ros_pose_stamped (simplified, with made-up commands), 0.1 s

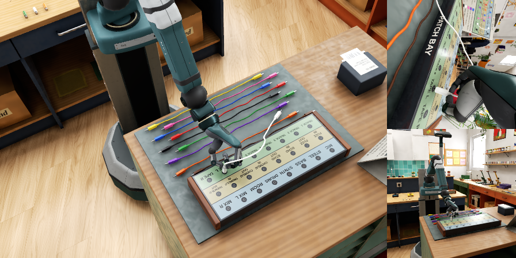R 701 106 98, 62 -42 -67, 56 83 0, 2, tips 18 32 106, 19 54 108, 6 44 74. Base. Camera 1245 -135 1147, -56 16 -81, 38 92 -7
pose: {position: {x: 0.7009, y: 0.1059, z: 0.0983}, orientation: {x: 0.266, y: 0.873, z: -0.120, w: 0.390}}
gripper: {position: 0.0018}
thumb: {thumb_x: 0.0177, thumb_y: 0.0323, thumb_z: 0.1063}
index: {index_x: 0.0192, index_y: 0.0542, index_z: 0.1079}
middle: {middle_x: 0.0059, middle_y: 0.0439, middle_z: 0.0739}
base: {forward: 0.0000, left: 0.0000, turn_left: 0.000}

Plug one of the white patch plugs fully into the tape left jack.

pose: {position: {x: 0.7005, y: 0.1056, z: 0.0958}, orientation: {x: 0.265, y: 0.874, z: -0.118, w: 0.390}}
gripper: {position: 0.0008}
thumb: {thumb_x: 0.0177, thumb_y: 0.0314, thumb_z: 0.1063}
index: {index_x: 0.0191, index_y: 0.0492, index_z: 0.1069}
middle: {middle_x: 0.0058, middle_y: 0.0441, middle_z: 0.0746}
